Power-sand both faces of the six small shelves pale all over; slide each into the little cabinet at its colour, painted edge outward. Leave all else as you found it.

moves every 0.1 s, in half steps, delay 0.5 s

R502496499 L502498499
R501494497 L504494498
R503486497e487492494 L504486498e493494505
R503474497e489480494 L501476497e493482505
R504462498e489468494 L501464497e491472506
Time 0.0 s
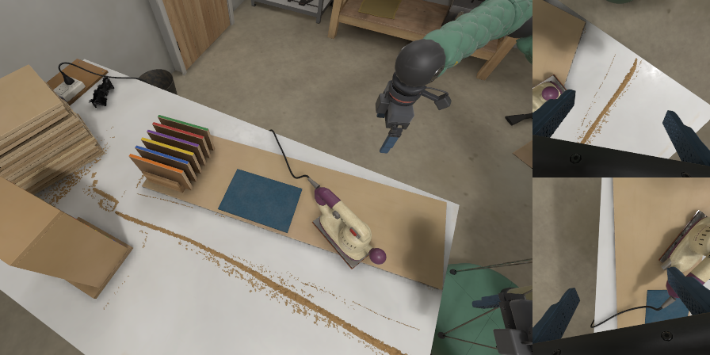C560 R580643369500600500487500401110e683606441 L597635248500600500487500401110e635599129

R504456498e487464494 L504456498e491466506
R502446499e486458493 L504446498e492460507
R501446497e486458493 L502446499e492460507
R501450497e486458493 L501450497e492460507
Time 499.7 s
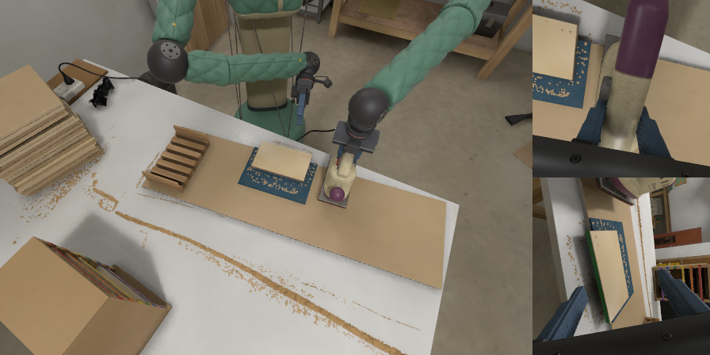C560 R532687420481538409492407463087e434620425 L564670366500600500594500466035e645593461

R510500504e527494502 L509486496
Re509504501 Le487512490
hold
hold
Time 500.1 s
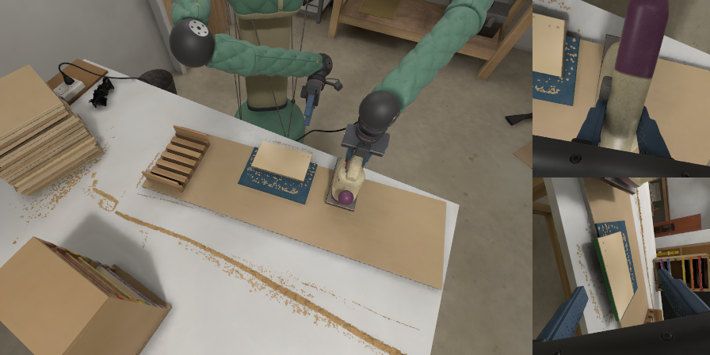C560 R539689421472537412488407465087e457605424 L569670363500600500594500466035e646593462

hold
hold
hold
hold
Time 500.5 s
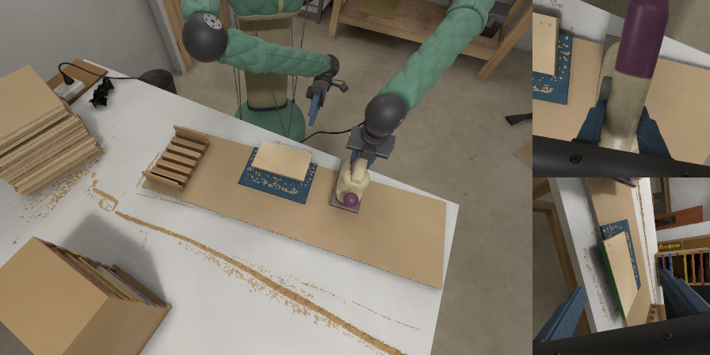C560 R541689421469538413487407465090e460603424 L571670362500600501594500466035e646593462

hold
hold
hold
R495498504 L497486503
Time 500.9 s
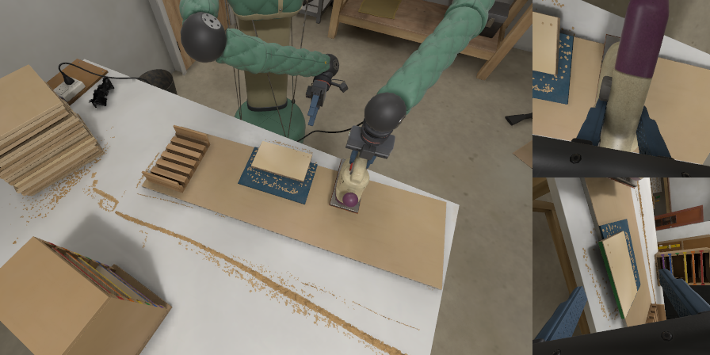C560 R541689421469538413487407464090e461603424 L571670362500600500594500466035e647593462

R494498502 L497484503
hold
L497486503
hold
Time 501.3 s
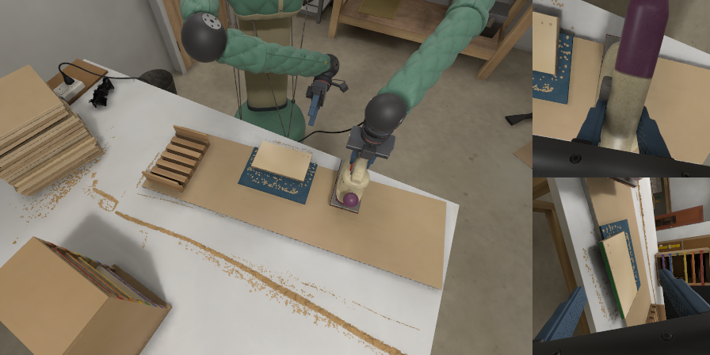C560 R541689421469538413487407464090e461603424 L571670362500600500594500466035e646593462

hold
hold
hold
R486502497498500501500
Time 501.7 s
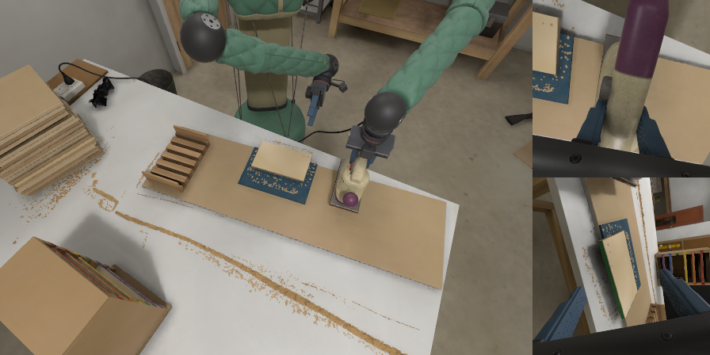C560 R541689421469538413487408464090e460603424 L571670362500600500594500466035e647593462

R471510488
R451522475494500502500
R436530464493500503500
R428532456493500503500
R431530452494500502500
R444520452496500502500
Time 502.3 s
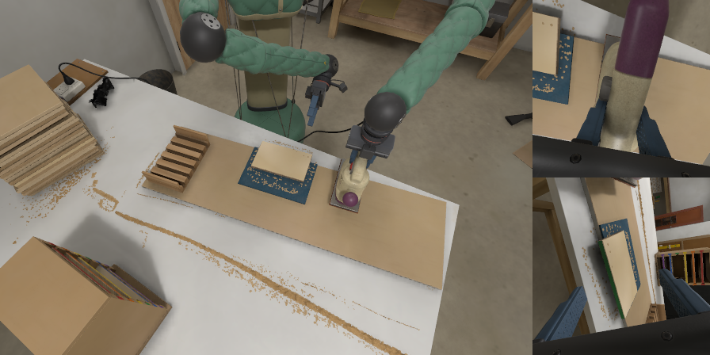C560 R539690421469537413487407465090e458603424 L571670362500600500594500466035e646593462

R462510455
R474502452498500501500
R481500454
R485500463
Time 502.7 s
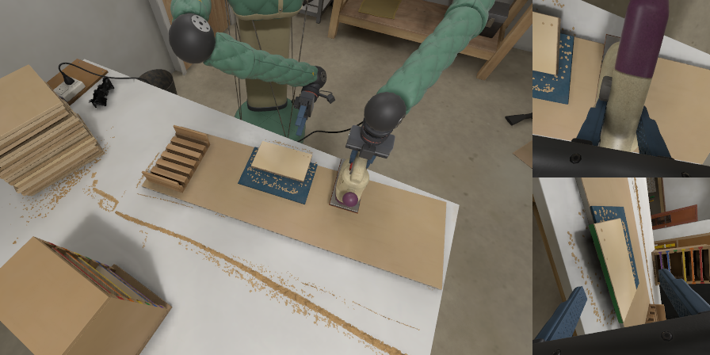C560 R526697412468532411489405469090e449603423 L571670362500600500594500466035e647593462

R488498475
R492498486
hold
R497496503
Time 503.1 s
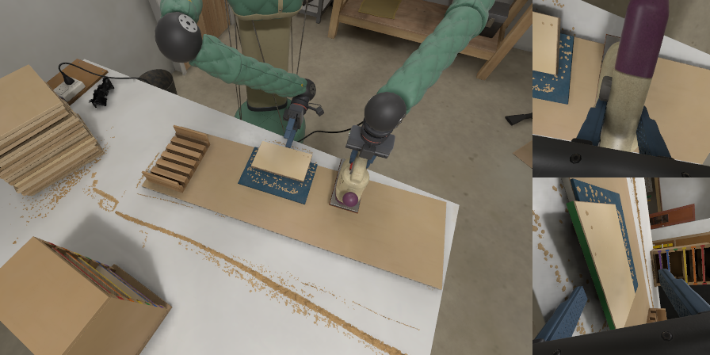C560 R519700401468531410490405471090e444601422 L571670362500600500594500466035e647593463

R498496505500500500482
R499496503
hold
hold
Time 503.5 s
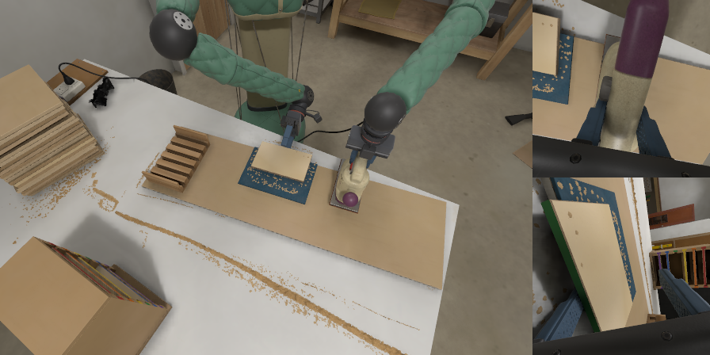C560 R517700396468531410490405471090e442600422 L571670362500600500594500466035e647593463

R497496503500500500463
R497494503
R499492503500500500460
R499492503499500498464
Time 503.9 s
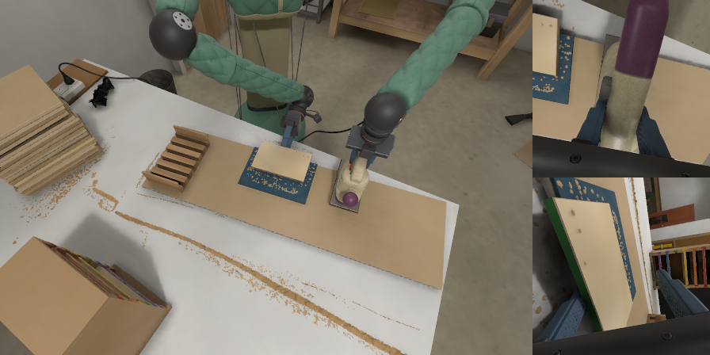C560 R517700396468531411490405471073e442600422 L571670362500600500594500466035e647593463

hold
R496494502
hold
hold
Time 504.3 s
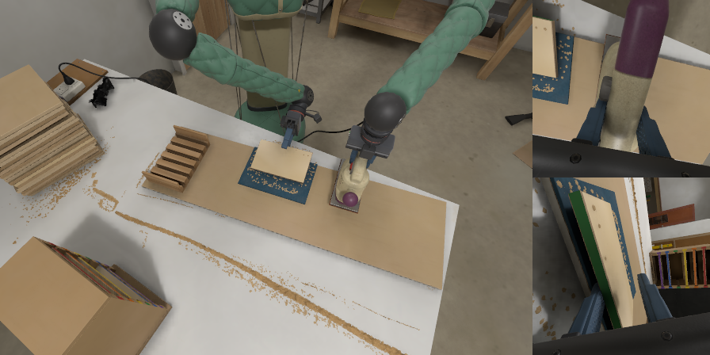C560 R517700396468531411490405471036e442600422 L571670362500600500594500466035e647593463

hold
hold
hold
R499494503
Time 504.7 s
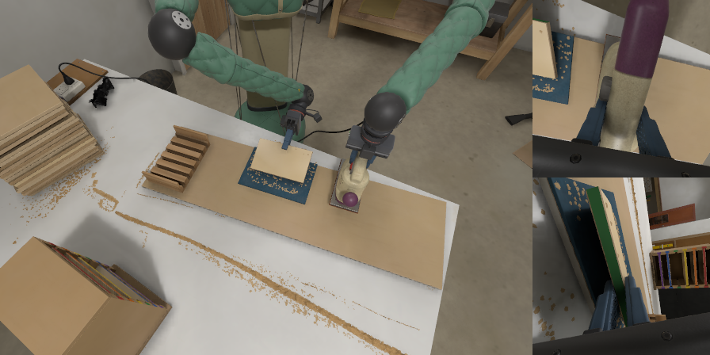C560 R517699396468531411489405471011e441599422 L571670362500600500594500466035e647593463

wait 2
R499496503
hold
R499492503
R499476503
R495456498498500501500
R476446477496502502500
R455448453493504503500
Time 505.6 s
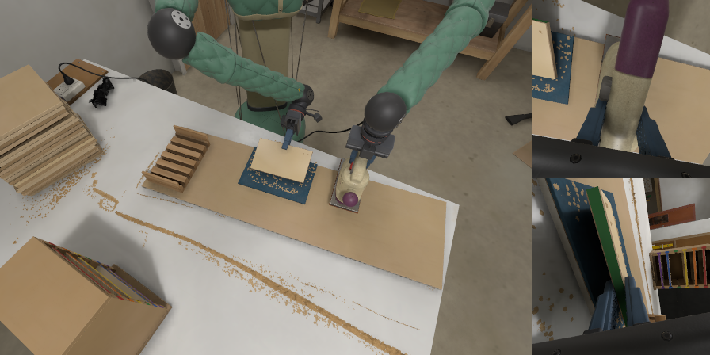C560 R517699396468531411489405471011e442599422 L571670362500600500594500466035e647593463

R433458426491506504500
R422470409489506505500
R413476402487506505500
R415476403487508505500e450496505
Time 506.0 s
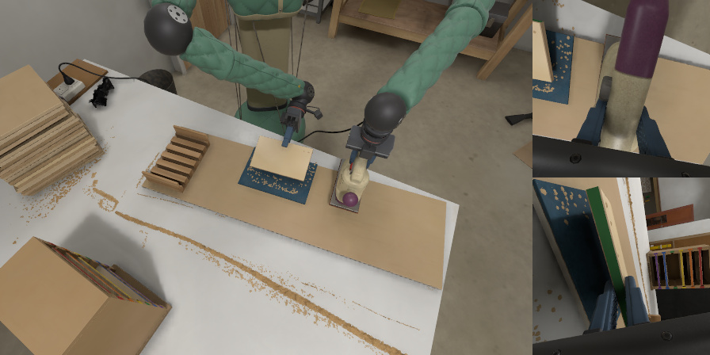C560 R515692394468531411490405471011e439594422 L571670362500600500594500466035e647593463

R416474405490508506500e434522507 Le484508487
R415474401490508506500e430530509
R413472402487506505500e434536512
R415478407489506505500e450536509 Le481508486
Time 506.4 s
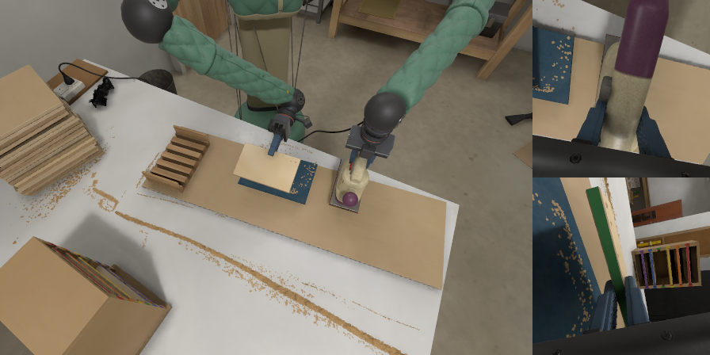C560 R502686378464524410491403477011e431587422 L571670362500600500594500466035e647593463

R413474403489508505500e451542511
R415470401487508505500e463538511 Le481496486
R414484405487506505500
R419472407487506505500
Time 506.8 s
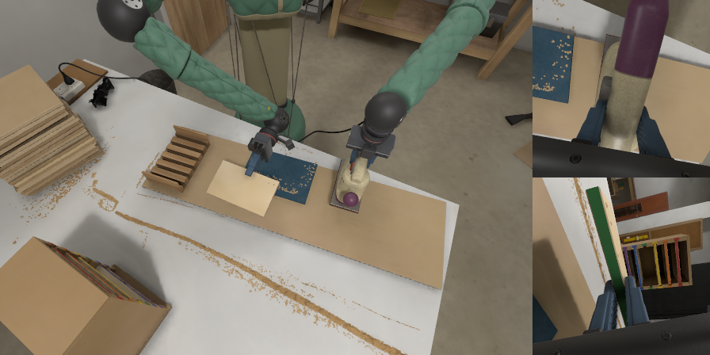C560 R482681354457515411495401486011e413589424 L571670362500600500594500466035e647594463

R431482425491506504500e503530501
R441480435493506503500e493546505
R462486459494502502500e499544503
R477496481
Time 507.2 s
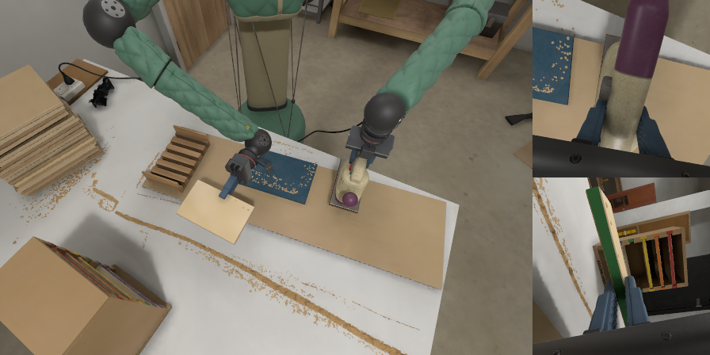C560 R464677332452506413498400495011e402593427 L571670362500600500594500466035e647593463

R493492494498500501500
hold
hold
R499496503
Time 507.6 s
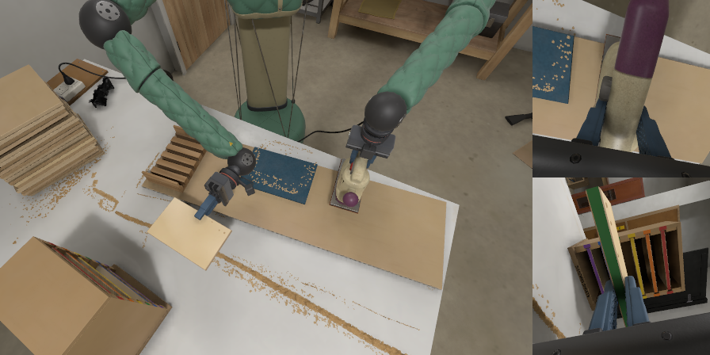C560 R452674319448501414500400499011e398597428 L571670362500600500594500466035e647593463

R496496502
R484496498
R466498496498498501500
R438498491
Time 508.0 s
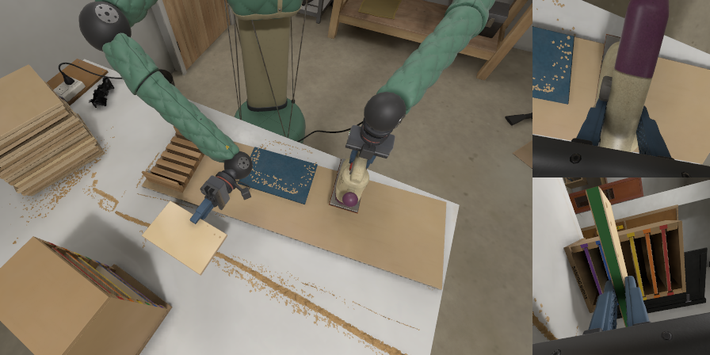C560 R451674317448500414500400500011e398597429 L571670362500600500594500466035e647593463

R419498485498496501500
R406498480498496501500
R403502479500496500500e453536521
R415502476500496500500e463542519
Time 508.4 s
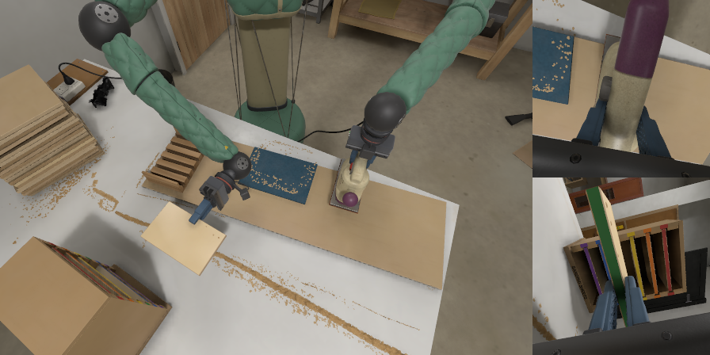C560 R448674317449500414500400500011e396597429 L571670362500600500594500466035e647593463

R436504474
R460500471
R476506473
R489498483
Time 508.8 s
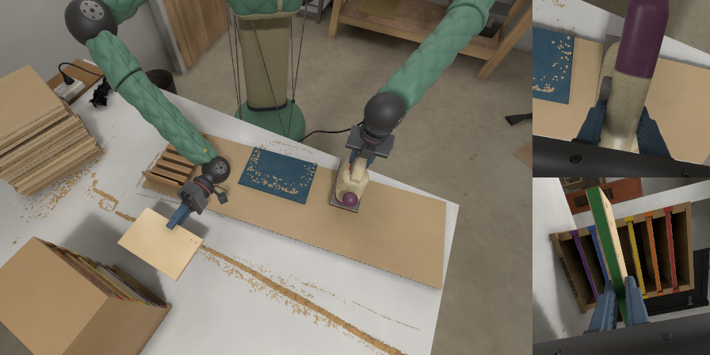C560 R430675312451500413500400500011e384598434 L571670362500600500594500466035e647593463

R495494493
hold
hold
hold
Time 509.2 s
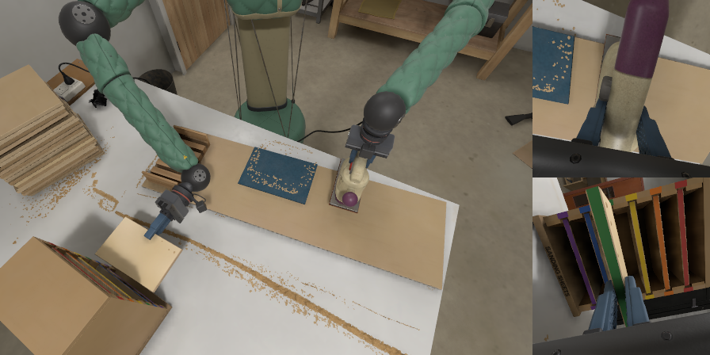C560 R420677306452500412500400500011e381601436 L570670362500600500594500466035e647593463

R499496503
hold
hold
hold
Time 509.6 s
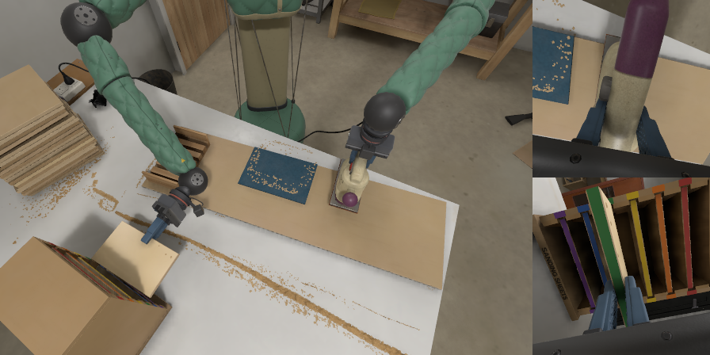C560 R419677304452500412500400500011e381601436 L570670362500600500594500466035e647593463

R502494504
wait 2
R499496503
hold
R498496501
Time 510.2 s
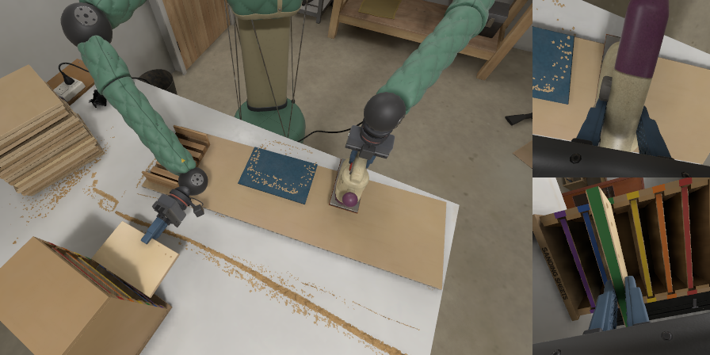C560 R419677304452500412500400500011e381601435 L570670362500600500594500466035e647593463

R496494500497498499500
R492494497
R490494496
R492494497
R492496497
R492496497500502500500
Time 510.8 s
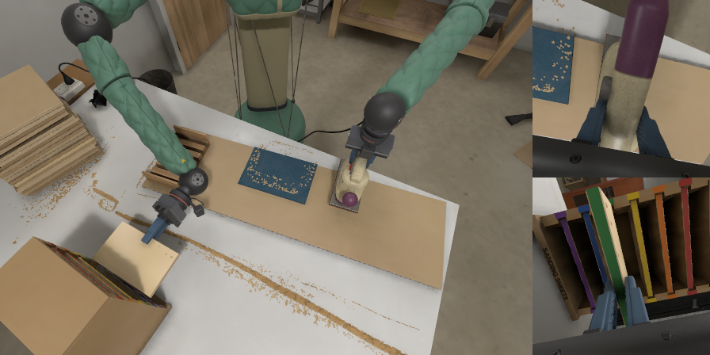C560 R419677304452500412500400500011e382601435 L570670362500600500594500466035e647593463

R496496495500504500500
R497494493500504500500
R499494492498504501500
R500494494498504501500
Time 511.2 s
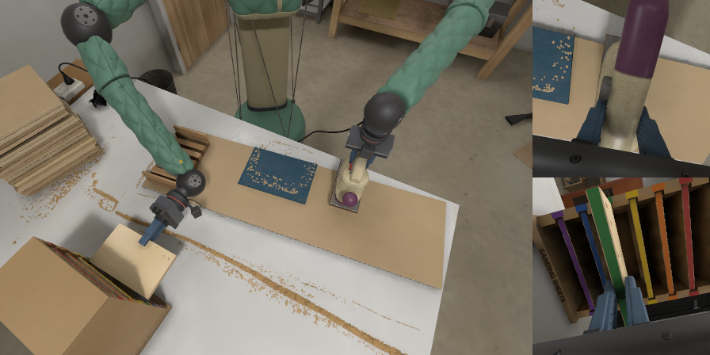C560 R417677303453500412500400501011e381601436 L570670362500600500594500466035e647593463

R500496496498504501500
R499494498
hold
hold
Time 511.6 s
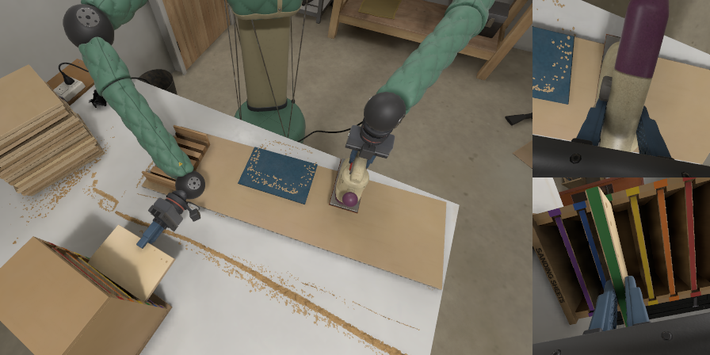C560 R416677301451500413500400500011e383602435 L571670362500600500594500466035e647593463

hold
hold
R498494501
hold
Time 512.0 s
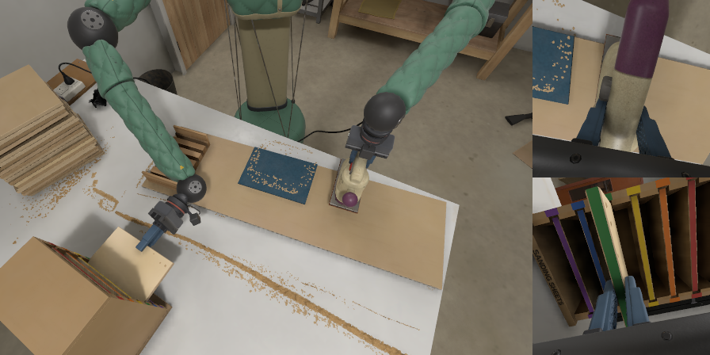C560 R417677299449499414500400501011e385603434 L570670362500600500594500466035e647593463

R499494503
hold
hold
R493494492
R486494482
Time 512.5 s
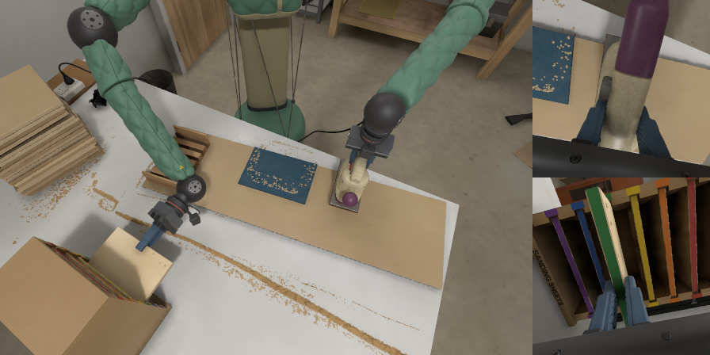C560 R416677299449500414500400500011e385603434 L570670362500600500594500466035e647593463

R479494470
R475494460498502501500
R470494452
R469494450
R467494451
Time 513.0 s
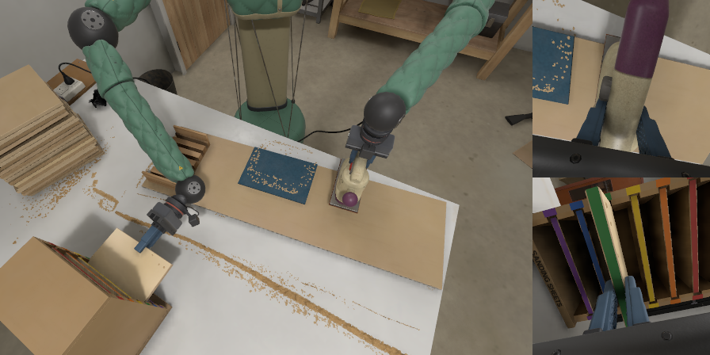C560 R415677298449500414500400500011e385603434 L570670362500600500594500466035e647593463

R469492454
R474492463
R477494470
R486494482
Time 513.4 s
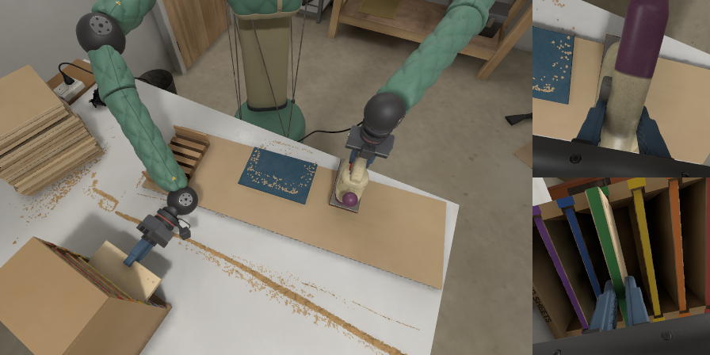C560 R409677287448500415500400501011e391607432 L570670362500600500594500466035e647593463

R492492490
R494492496
R496494500499500498510
R497494503499500498509
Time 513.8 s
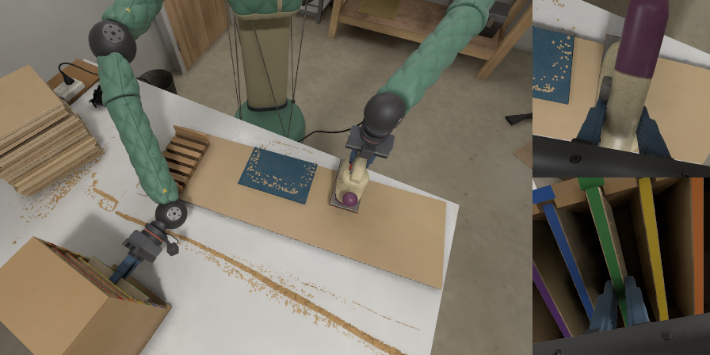C560 R403677277448500415500400500011e397611431 L570670362500600500594500466035e647593463

hold
hold
R499498503500500500506
hold
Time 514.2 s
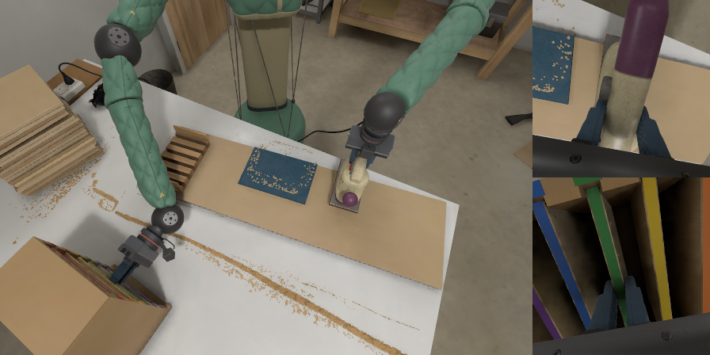C560 R402677276448500415500400500011e398612430 L571670362500600500594500466035e647593463

R500496504
hold
L499486503
hold
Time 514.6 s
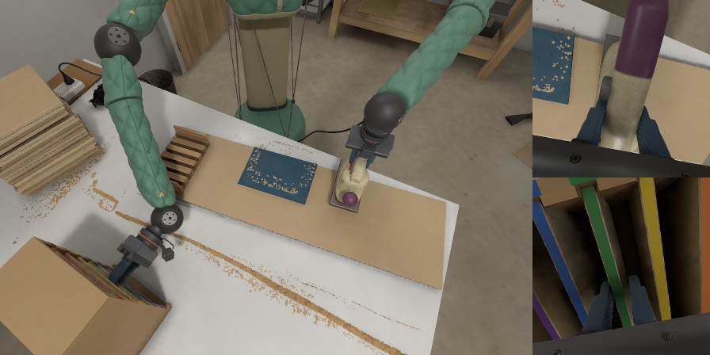C560 R402676275448500415499400500020e398612430 L571670362500600500594500466035e647593463

hold
R507494517e532518494
R517494532
R529492551
R540494566500500500512
R560490579
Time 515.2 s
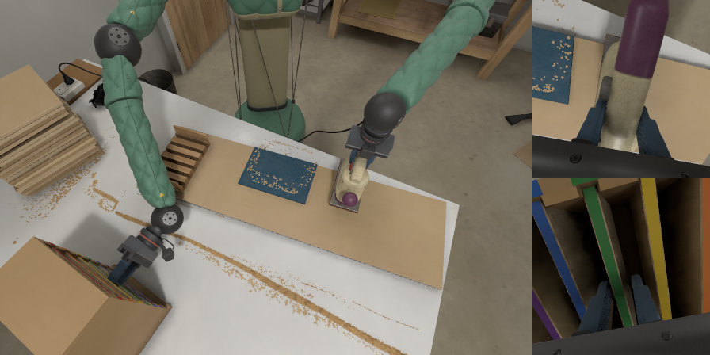C560 R402676275448500415499400500026e398612430 L570670362500600500594500466035e647593463

R580486586500500500534
R599488585e519494492
R607490578498500501523e535500486
R612492573e545508484
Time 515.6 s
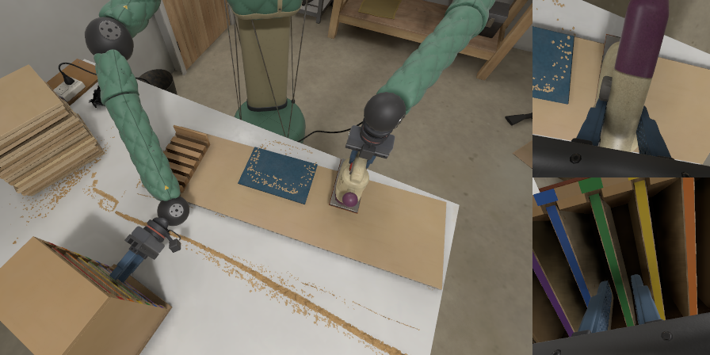C560 R407676283448500415499400500026e394608431 L570670362500600500594500466035e647592463

R607494573500500500515e545514484
R593490564
R576494554500500500504
R551494535
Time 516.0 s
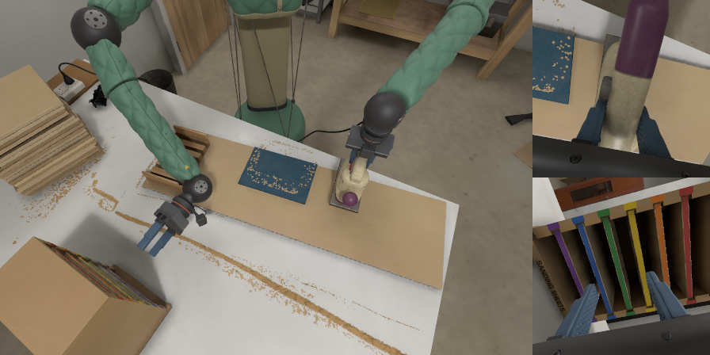C560 R427674302448500414499400501081e389601432 L570670362500600500594500466035e647593463

R525496520
R508496510
R502496506
hold
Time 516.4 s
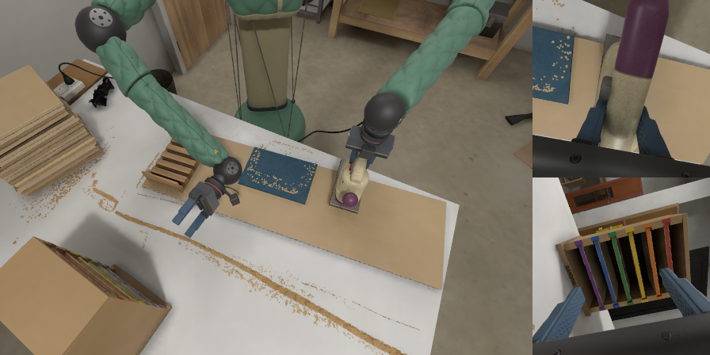C560 R445674314448500414499400500100e392601431 L571670362500600500594500466035e647593463

hold
hold
hold
R496498502
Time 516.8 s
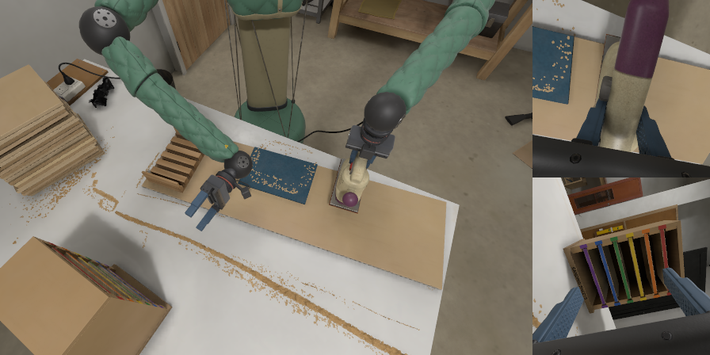C560 R451673318448500414499400500100e395601430 L571670362500600500594500466035e647593463

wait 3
B501500500
B505500500
B510500500
B514500500
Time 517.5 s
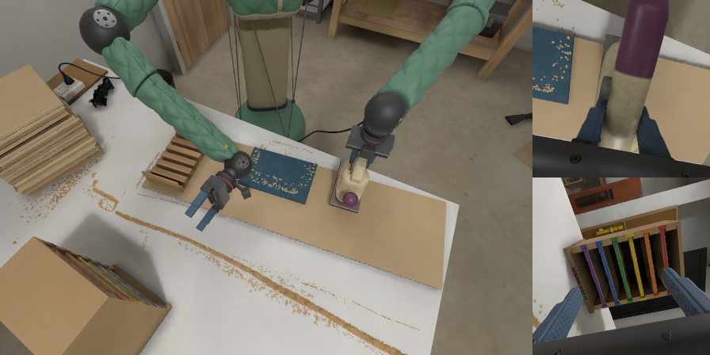C560 R451673317448500414499400500100e395601430 L571670362500600500594500466035e647593463

B517500500
B520500500
B520500500
B519500500
B516500500
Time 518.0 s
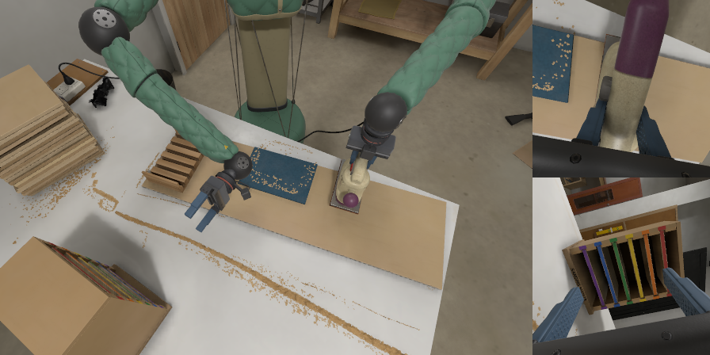C560 R451673315448500414499400501100e396601426 L571669360500600500594500466035e647593459

B512500500
B507500500
R498494505
hold
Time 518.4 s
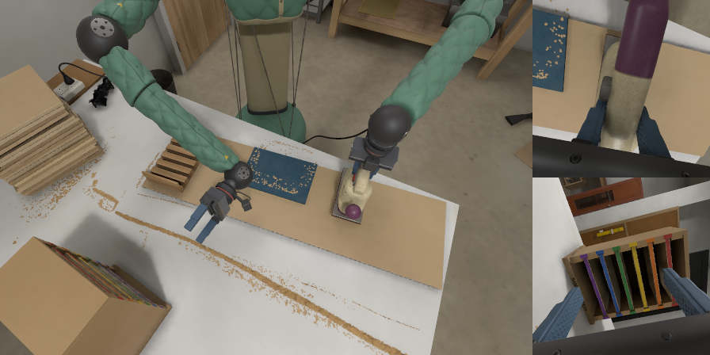C560 R452674306448500414499400500100e396601418 L572670351500600500594500466035e648593451

hold
hold
hold
R498498501 L498488501
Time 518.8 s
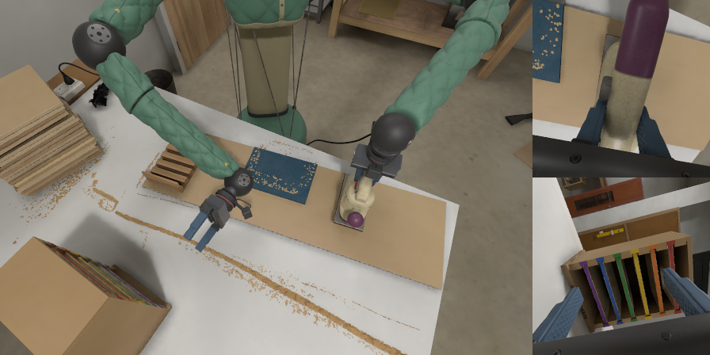C560 R452673302448500414499400500100e396601415 L572670347500600500594500466035e649593448

hold
hold
hold
hold
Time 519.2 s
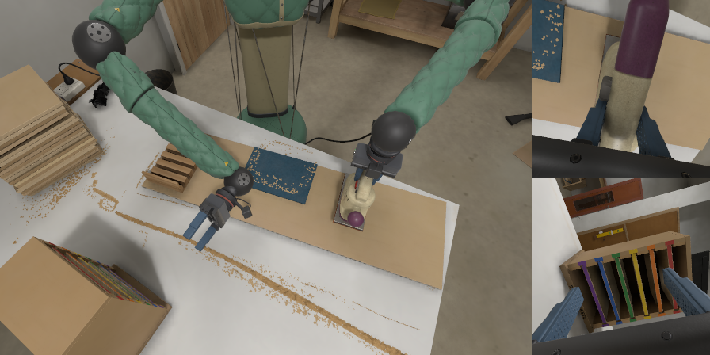C560 R452673303448500414499400500100e396601415 L572670347500600500594500466035e648593448

hold
R485496484482500473460
R471494464466500443460
R458494454455500427460
